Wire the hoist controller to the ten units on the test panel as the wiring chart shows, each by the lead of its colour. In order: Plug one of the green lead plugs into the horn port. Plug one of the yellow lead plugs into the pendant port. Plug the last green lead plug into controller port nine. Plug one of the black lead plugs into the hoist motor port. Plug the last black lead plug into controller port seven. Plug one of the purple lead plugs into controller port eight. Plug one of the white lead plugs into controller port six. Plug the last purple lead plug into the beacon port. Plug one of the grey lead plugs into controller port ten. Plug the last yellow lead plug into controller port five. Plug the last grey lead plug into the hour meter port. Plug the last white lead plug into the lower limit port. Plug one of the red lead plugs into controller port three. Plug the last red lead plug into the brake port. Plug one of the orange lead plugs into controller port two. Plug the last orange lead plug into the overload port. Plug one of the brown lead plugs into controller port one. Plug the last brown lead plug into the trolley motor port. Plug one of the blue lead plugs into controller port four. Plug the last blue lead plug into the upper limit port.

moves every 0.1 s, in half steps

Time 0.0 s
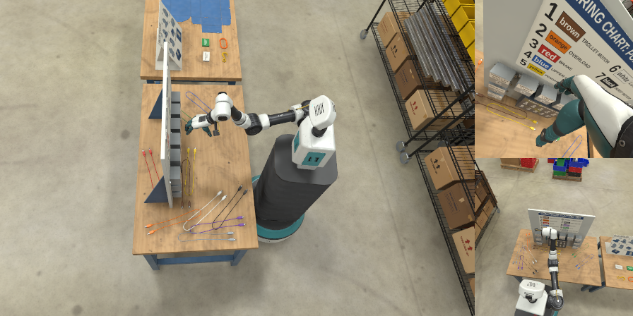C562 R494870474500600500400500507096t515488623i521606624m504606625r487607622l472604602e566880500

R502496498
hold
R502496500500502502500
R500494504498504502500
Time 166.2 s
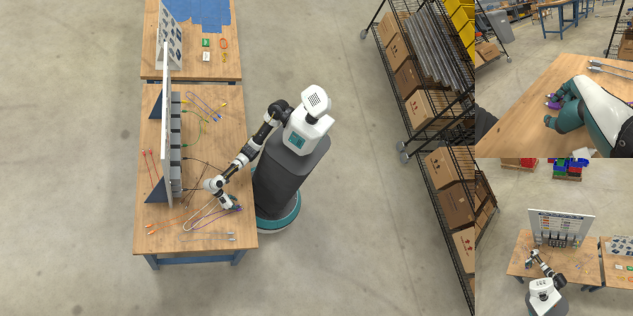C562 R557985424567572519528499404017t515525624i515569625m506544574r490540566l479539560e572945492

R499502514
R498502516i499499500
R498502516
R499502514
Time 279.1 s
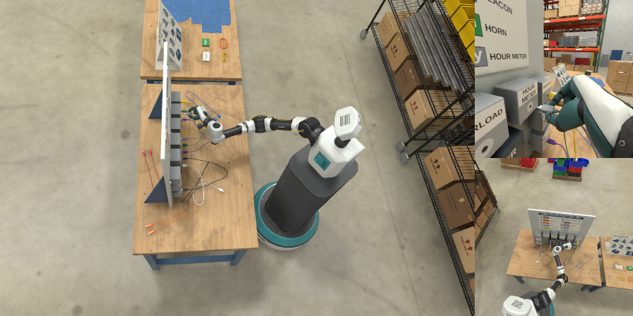C562 R479920539428562531494450586004t515532624i516556625m506545563r490542556l478542551e587924530

hold
hold
R498498498500504502500
R493498497500506502500
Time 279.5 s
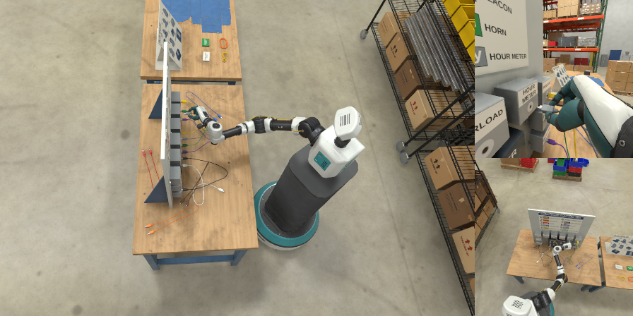C562 R478920539428562532496450587004t515532624i516556625m506545563r490542556l478542551e587924529

R489498494500506502500
R489498495502506502500
R493498495
R495496497500502502500
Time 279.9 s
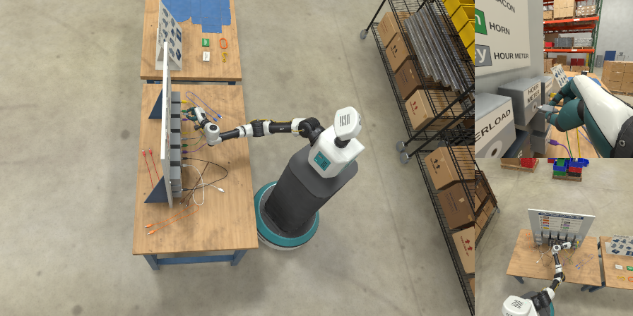C562 R476920538429561535499449586004t515532624i516556625m506545563r490542556l478542551e584925523

R496496499
R494496501
R494496499
R495496497
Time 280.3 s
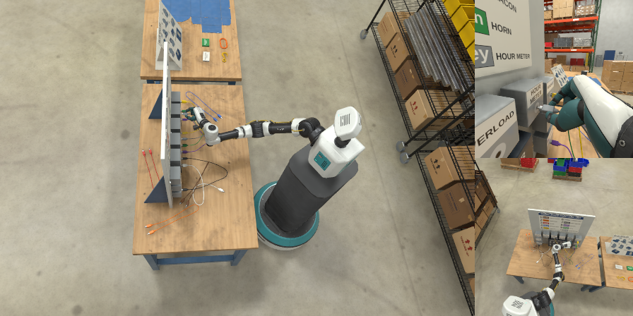C562 R474920538429561535500450586003t514532624i516556625m506545563r490542556l478542551e583925521

hold
R498498498
hold
hold
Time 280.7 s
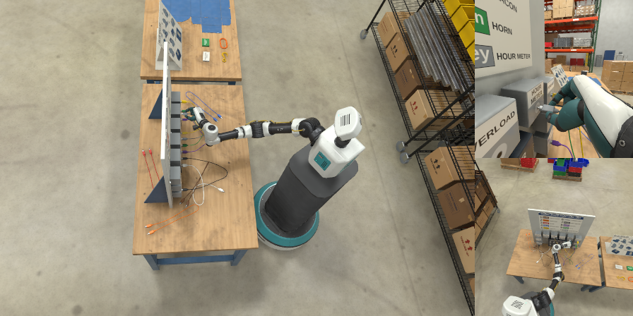C562 R474920538429561535500450586003t514532624i516556625m506545563r490542556l478542551e583925520

hold
hold
hold
hold
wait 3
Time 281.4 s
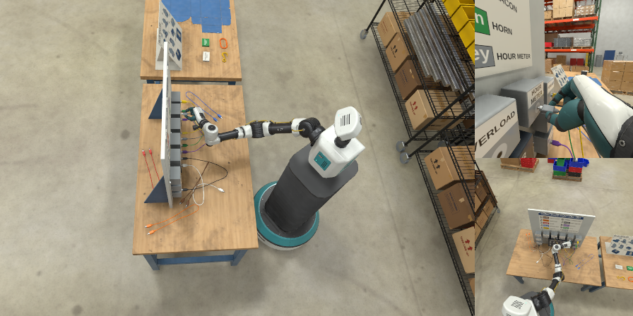C562 R474920538429561535500450586003t515532624i516556625m506545563r490542556l478542551e583925520

R499496494t502516495i503482493
R499496492t504527490i506472486m500500501
R495498491t505533485i507467481
R491500491t505534484i508466480m500501500
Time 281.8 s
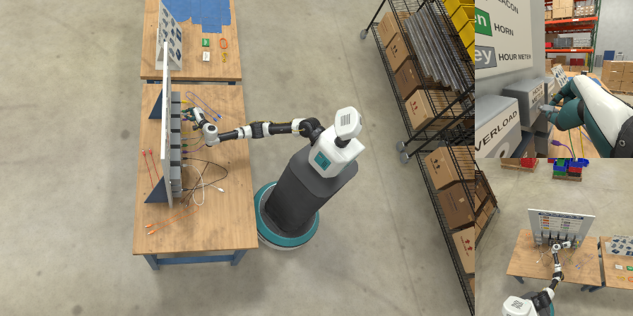C562 R473920537429561536500449586000t516535623i516555625m506545564r490542556l478542551e582925519

R489500492m500500499
R487502492t503531485i507466480
R482502490i507466481
R480504489
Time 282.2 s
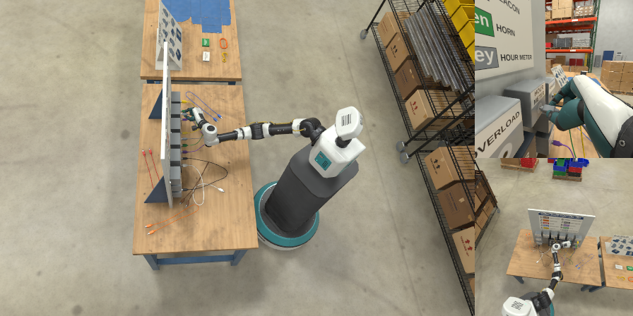C562 R473920537429561536501449586000t513535623i516556625m506545563r490542556l478542551e581925517

R478506489
R478508489
hold
R485508492
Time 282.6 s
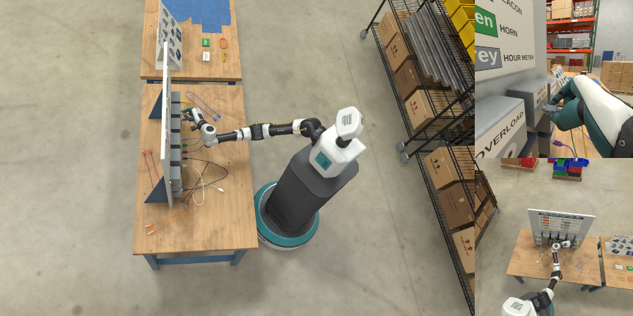C562 R472920536429560537501449586000t510537622i516558626m506545563r490542556l478542551e580924515

R491506495
R498504498
R504502499
R508502501
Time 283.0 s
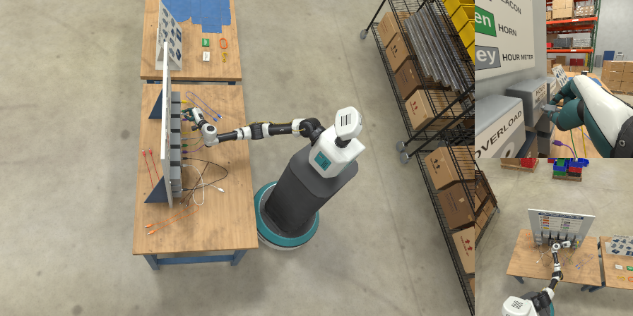C562 R472920537429561536500449586001t512536623i516558626m506545563r490542556l478542551e581925517

R508500499
R506498497
hold
hold
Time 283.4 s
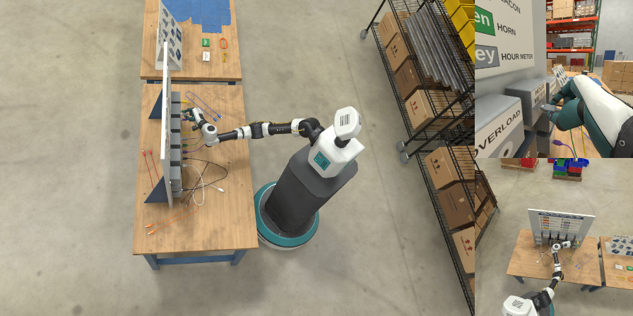C562 R473920537429561535500450586002t513535623i516558626m506545563r490542556l478542551e582925518

R499498496t505532484i507463479
R493498495
R491498493
R487502492
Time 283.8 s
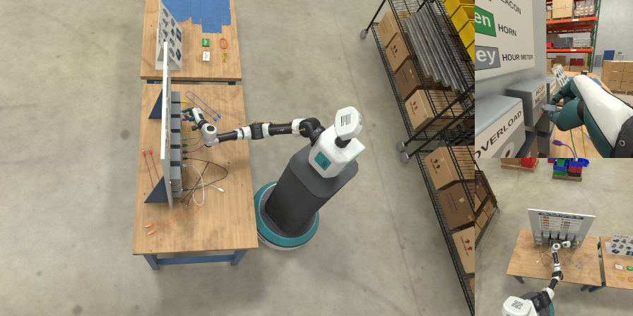C562 R472920537429561536500449586001t511536623i516558626m506545563r490542556l478542551e581925517

R485504492
R482504490
R480508489
R478508489t510531486
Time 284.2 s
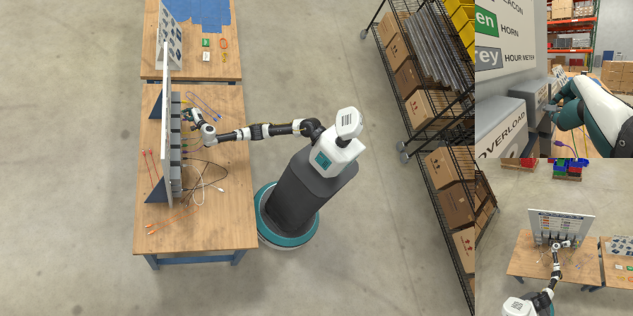C562 R471920536429560536501449586000t509536622i516559626m506545563r490542556l478542551e580924514

hold
hold
R493506493
R499504496
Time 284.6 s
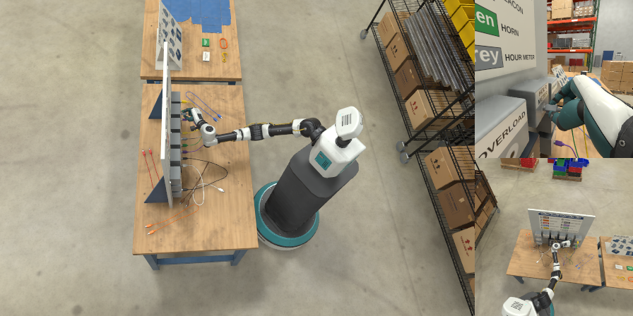C562 R471920536429560536501449586001t510536623i516559626m506545563r490542556l478542551e580924514

R506502499
R510500499
hold
R506496497
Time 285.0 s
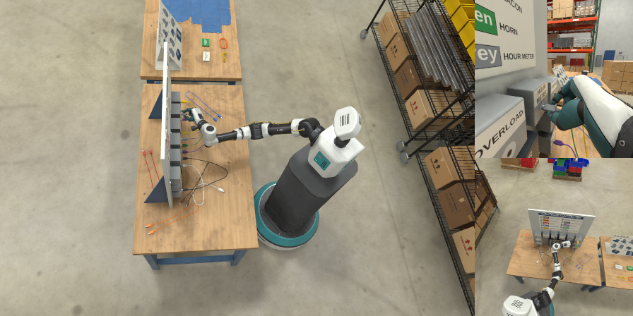C562 R472920536429561535500449586002t512535623i516558626m506545563r490542556l478542551e581925517

Rt506532484i507463479
hold
hold
hold
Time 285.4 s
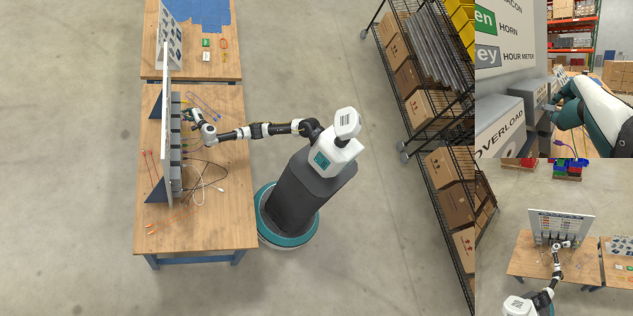C562 R472920537429561535500450586002t512535623i516558626m506545563r490542556l478542551e582925517

R504496499500500500500
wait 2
Rt505532484
Rt503526489i505470485
Rt501511497i502488496
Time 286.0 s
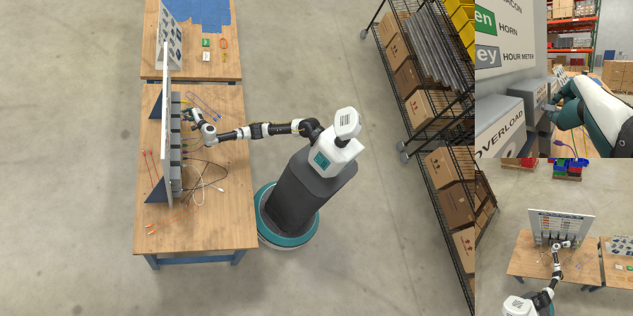C562 R472920537429561535500450586002t512535623i516558626m506545563r490542556l478542551e582925517

Rt500499500i500501500
Rt500497500i499503500
Rt500495500i499504500
Rt502490500i499510499m500500502r500498503l500499503
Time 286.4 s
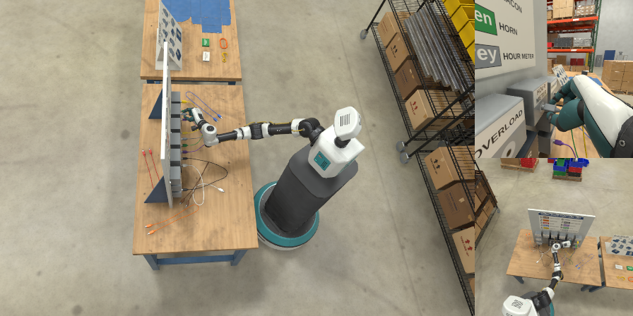C562 R472920536429561535500450586007t512532624i516562627m506545563r490542556l478542551e582925517

Rt502493501m500499507r500498506
Rt502496500i499505499m500499505r500500505l501497504
Rm500499507r500500503l501498503
Rt501501500i500499500m500500505r500500502l501499503
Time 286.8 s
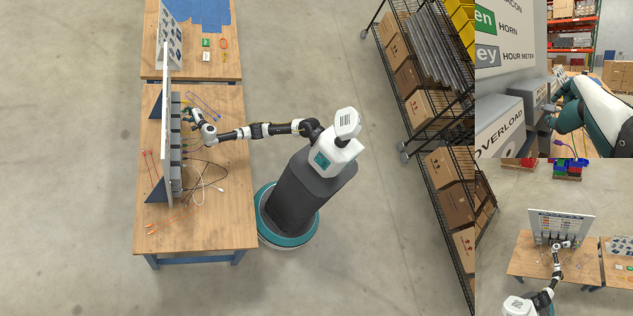C562 R472920537429561535500450586017t514525624i515570625m507543569r490541562l479539556e582925517

Ri500499500m500500505r500500502
Rr500500502l500500502
Ri500499500r500500502l500500502
R506494499
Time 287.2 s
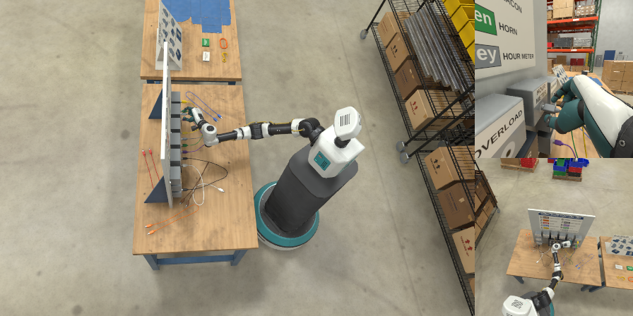C562 R472920537429561535500450586016t514526624i515569625m507543574r490541565l479539559e582925517

R521486495r500499502
R543476490
R559472487
R563474489
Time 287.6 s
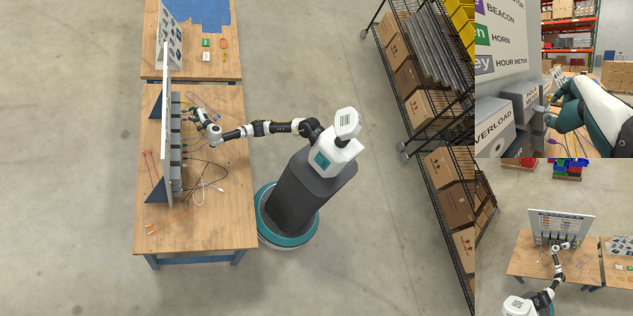C562 R480916535429561535500449586016t514526624i515569626m507543574r490540566l479539559e585926523

R564478493
R564480493500498498500
R549492477498488488500
R528508459497478476500
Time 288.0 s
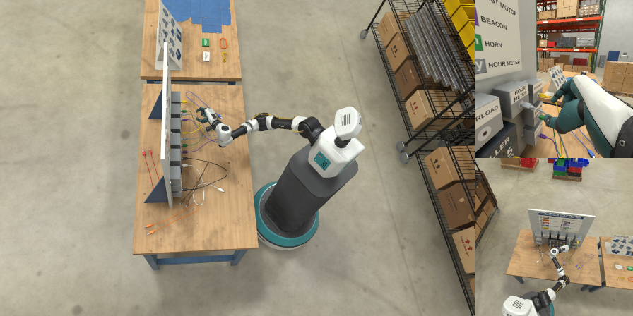C562 R491915531430564531492450586016t514526624i515569626m507543574r490540566l479539559e590925534

R508524446495468468500
R493532440495462464500
R489534439495460464500
R491534437495460466500
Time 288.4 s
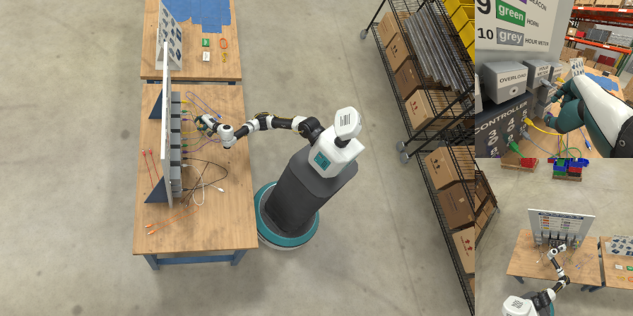C562 R491923518443581511458460581016t514526624i515569626m507543574r490540566l479539559e591924535

R493534438495458468500
R495534438495458468500
R497534438493456469500
R499536437494456471500
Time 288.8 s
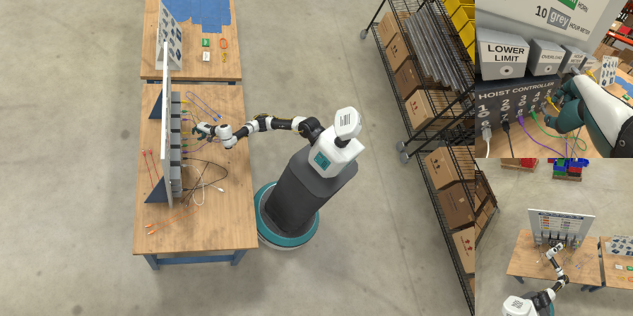C562 R490931505463592493427476564016t514526624i515569626m507543574r490540566l479539559e590925533

R502536443494456473500
R506538443492456473500
R508536442492454475500
R510536444491454477500
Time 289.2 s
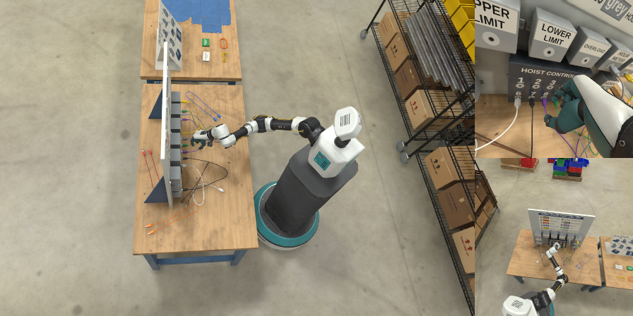C562 R492940492486597480407494537016t514526624i515569626m507543574r490540566l479539559e588925531

R512536444491454477500
R516536445489454479500
R521538446487452480500
R521536450487452482500
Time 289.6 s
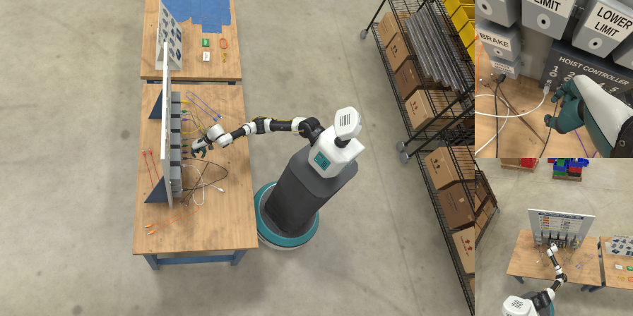C562 R496949480510595471401511503016t514526624i515569626m507543574r490540566l479539559e586925528

R525536450486452484500
R529538449484452484500
R531538451482454486500
R534536453482454488500
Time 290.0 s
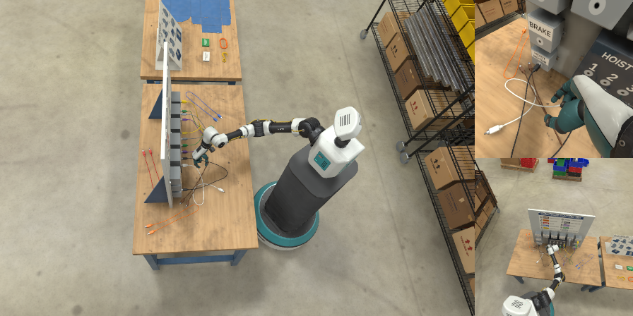C562 R502957470531589467407520468016t514526624i515569626m507543574r490540566l479539559e584925523

R540536454480452489500
R544536453477452491500
R546536457475454494500
R549536459475456494500
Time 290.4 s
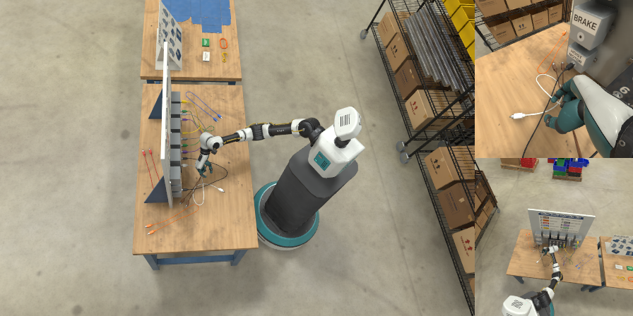C562 R512966460548581466426517436016t514526624i515569626m507543574r490540566l479539559e583927517

R553534458473456496500
R553534460473456498500
R551536464473462498500
R544536471478470499500
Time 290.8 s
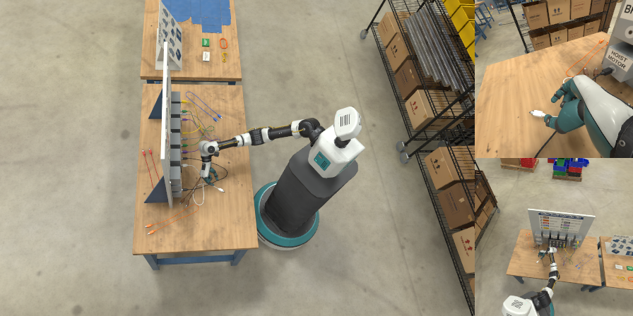C562 R522974452560573467448504415016t514526624i515569626m507543574r490540566l479539559e582928509

R530542484486480500500
R513544494
R506530499
hold
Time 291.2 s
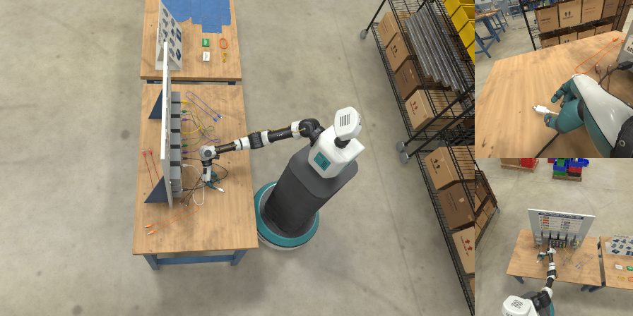C562 R525981450562572468453500412016t514526624i515569626m507543574r490540566l479539559e581927502

R502498500
hold
hold
R510502497
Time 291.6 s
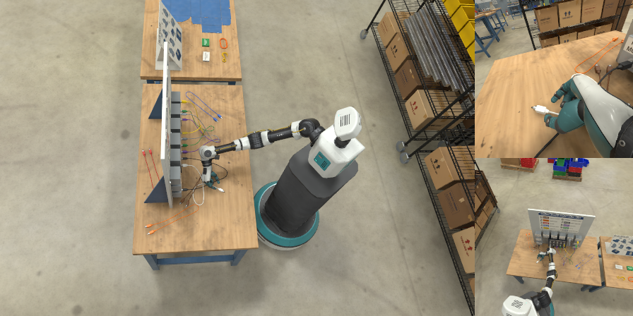C562 R525982450562572468453501412016t514526624i515569626m507543574r490540566l479539559e581927502

R515508494498502500500
R521512491
R521514491500502502500
R519514491
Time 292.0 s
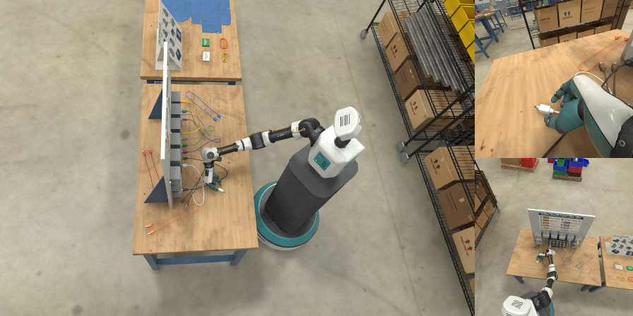C562 R528985449561572467452500412016t514526624i515569626m507543574r490540566l479539559e584931504

R517512491
R513508492
R511506494
R508502497
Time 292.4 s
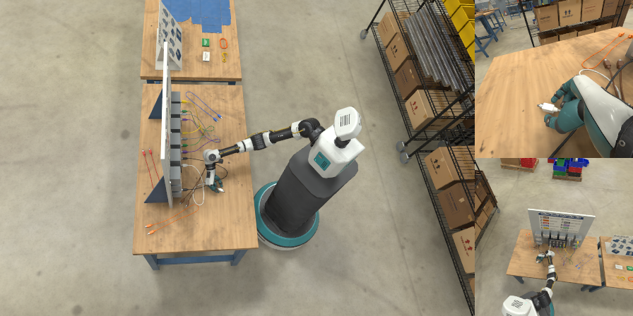C562 R530988447561572467452500412016t514526624i515569626m507543574r490540566l479539559e586933504

hold
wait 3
R504496499t501504500i500495500
hold
Rt500504500i500494500
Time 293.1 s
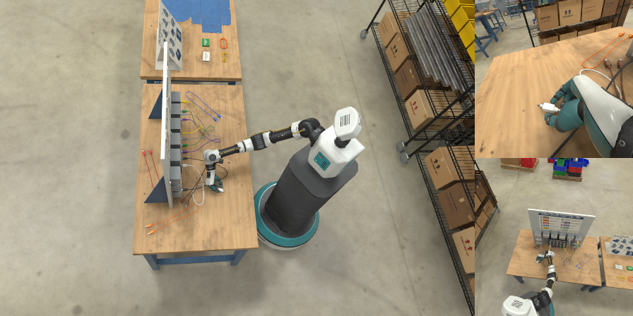C562 R530988447561572467452500412010t515529624i515564626m507543574r490540566l479539559e586933504

Rt500504500i500494500
Ri501494500
Rt500503500i501494500
Rt500501500i500497500
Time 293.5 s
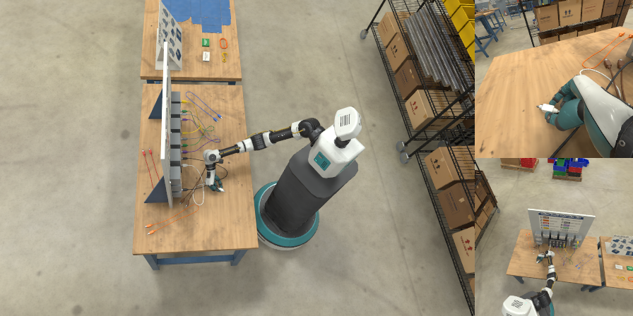C562 R530988447561572467452500412005t515531624i516559626m507543574r490540566l479539559e586933504

Rt501504499i501494498m500500499r500500499
Rt501510497i502489496m500500497r500500497l500501498
Rt501514495i502486494l501500497
Ri502487495m500500497r500500497l501501497
